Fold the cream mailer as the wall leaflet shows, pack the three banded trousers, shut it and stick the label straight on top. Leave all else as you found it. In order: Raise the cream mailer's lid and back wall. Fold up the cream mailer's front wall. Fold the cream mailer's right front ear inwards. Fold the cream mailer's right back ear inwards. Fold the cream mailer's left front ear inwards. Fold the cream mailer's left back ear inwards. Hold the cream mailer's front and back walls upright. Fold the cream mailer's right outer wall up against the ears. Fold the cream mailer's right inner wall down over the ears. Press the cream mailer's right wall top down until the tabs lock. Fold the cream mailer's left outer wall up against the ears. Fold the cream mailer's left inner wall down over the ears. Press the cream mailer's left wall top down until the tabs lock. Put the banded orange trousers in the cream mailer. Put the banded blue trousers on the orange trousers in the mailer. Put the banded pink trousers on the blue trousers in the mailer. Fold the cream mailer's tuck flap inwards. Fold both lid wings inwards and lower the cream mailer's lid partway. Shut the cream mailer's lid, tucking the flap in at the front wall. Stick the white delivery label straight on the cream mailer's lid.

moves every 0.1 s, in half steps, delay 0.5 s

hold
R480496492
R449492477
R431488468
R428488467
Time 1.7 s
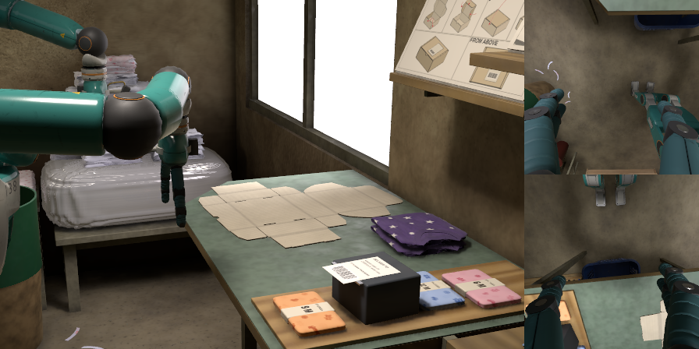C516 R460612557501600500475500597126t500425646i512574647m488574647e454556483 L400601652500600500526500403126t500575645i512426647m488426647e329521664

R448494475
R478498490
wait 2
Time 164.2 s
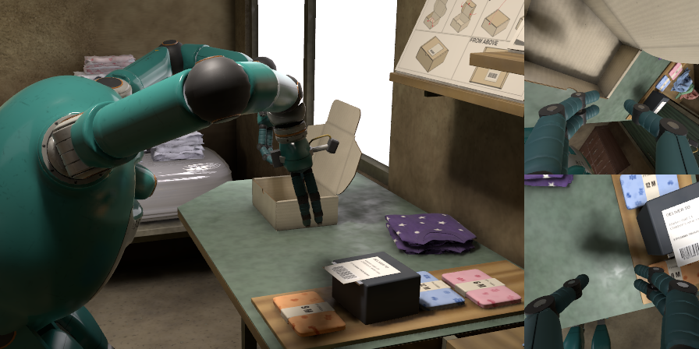C516 R523613557523597502511500401064t500459646i512540647m488540647e485544487 L512610649520581444568448449034t500526645i512475647m488475647e437558722

Rt500449482i500553483m500553483
Rt500462481i500540483m500540483
Ri500523486m500523486
Rt500491493
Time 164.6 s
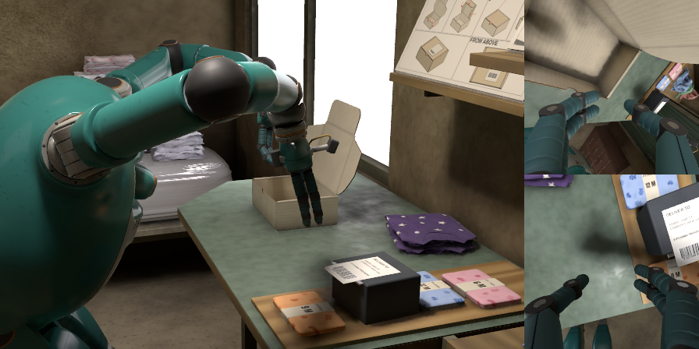C516 R523613557523597502511500401070t500456646i512543647m488543647e485544487 L512610649520581444568448449034t500526645i512475647m488475647e437558722

Rt500494494i500503497
Rt500500499i500499500m500499500
R492500481500498500500 L491500518508504498500
R483500454500494500500i500498501m500498501 L477498541518510497500
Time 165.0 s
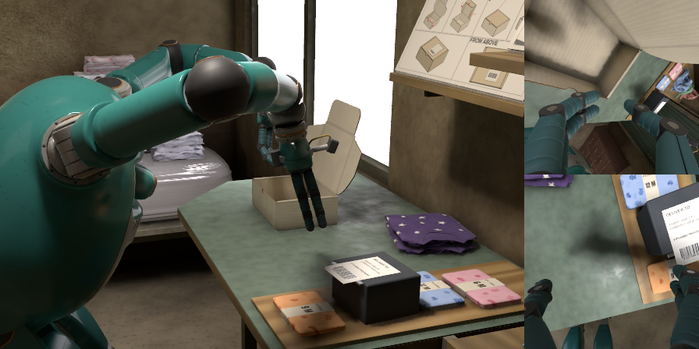C516 R523613557523597502511500401126t500404632i512599631m488599631e485544487 L512610649520581444568448449034t500526645i512475647m488475647e438558722

R476502427500490502500t500502502i500498502m500498502 L463496560527516495500
R472502410500486502500t500500501i500499501m500499501 L455498572534522496500
R472506397498484502500t500505504i500496502m500496502 L454498578538524495500
R475512389499484504500t500505504i500496502m500496502 L452498580540522494500
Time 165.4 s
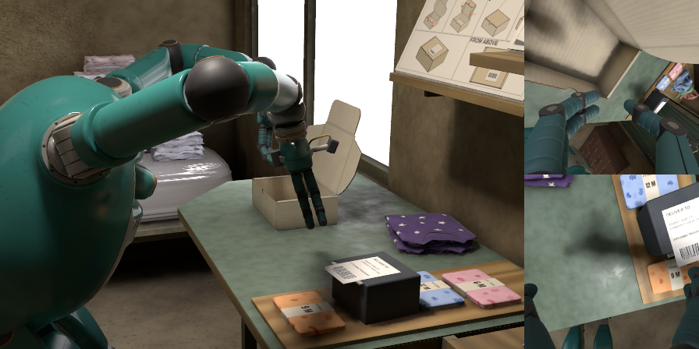C516 R523613556523597502511500401126t500399626i512599631m488599631e484544485 L512610649520581445568448448034t500526645i512475647m488475647e437558722

R480520388499484504500t500506505i500496502m500496502 L453498582540522494500
R487528388498482502500t500504504i500495503m500495503 L453500582538524495500
R500546414500486502500t500504504 L452500580538522495500
R513568451500492502500t500503502i500497501m500497501 L452500578538522495500
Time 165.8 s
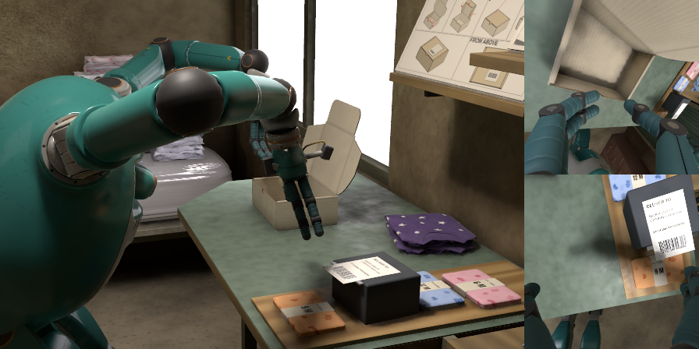C516 R518614539522597504519500402126t500400628i512597632m488597633e469549469 L503610663517591461558459430034t500526645i512475647m488475647e428555724

R521570484t500511506i500492504m500492504 L460500569532520496500
R527558503t500502501i500499501m500500501 L468500557526514497500
R520536508i500501500m500501500 L480500536516508497500
L490500514506504499500
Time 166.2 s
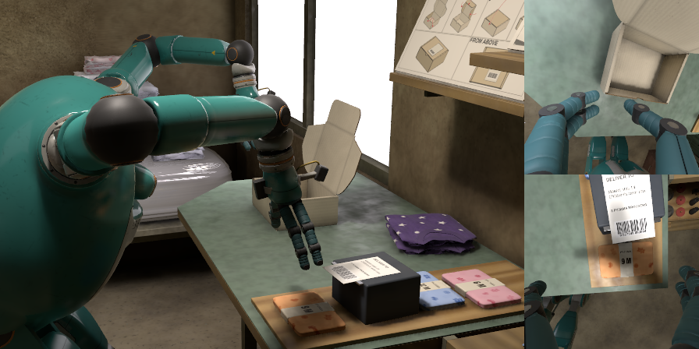C516 R514619515519598506532500405126t500407633i512591635m488591636e451555458 L493610682517598486542480412034t500526645i512475647m488475647e415554726

Rt500498499
R500500500
hold
R504514501500498500500
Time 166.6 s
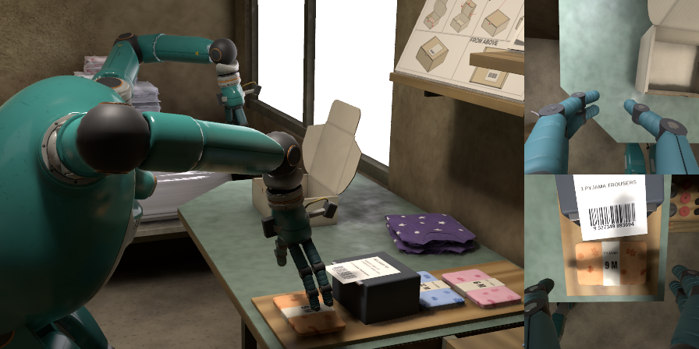C516 R519633512518598507534500406126t500413637i512587638m488587638e456556460 L485610696520598505530499405034t500526645i512475647m488475647e405553726

R509530502500496500500
R509536502
R504532501e516498509
R500528500
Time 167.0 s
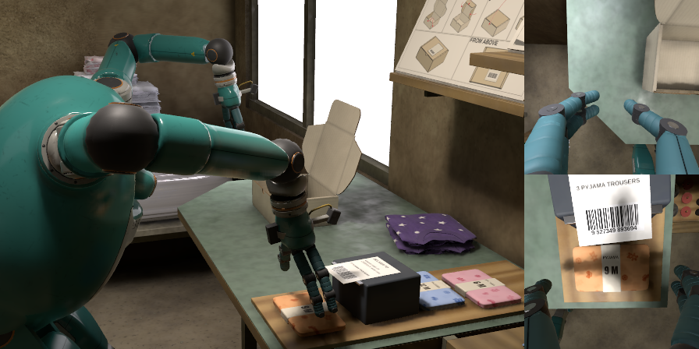C516 R519634512518598507534500406126t500410636i512589637m488589637e456556460 L484610697520598506529500404034t500526645i512475647m488475647e405553725

R500524500 L500500500
R500518500
R500506500
hold
